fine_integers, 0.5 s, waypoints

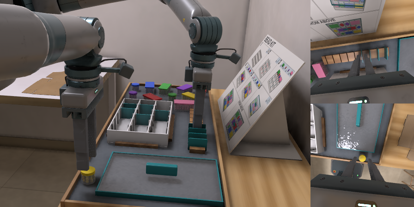R 431 -185 857, 0 0 -100, 5 -100 0, 45. L 658 102 839, 0 0 -100, 5 -100 0, 16. Camera 658 -803 1228, -13 93 -35, 99 15 4
43128,-18488,85691,-31368,-722,-20,4545,65847,10215,83879,-31362,-829,37,1620

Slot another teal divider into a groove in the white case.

43065,-18431,85764,-31375,-725,-22,4545,65853,10150,83081,-31431,-736,-35,1620
